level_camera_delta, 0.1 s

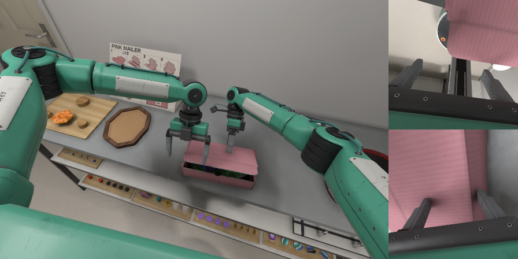R 145 632 450, -14 78 -61, 17 63 76, 85. L -25 515 328, -10 89 -45, 97 -1 -24, 108. Base. Head 12 49. Camera 1522, 0 76 65, 100 0 0

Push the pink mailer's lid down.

R502502500501500499499 L550509488479500504502 B500500500
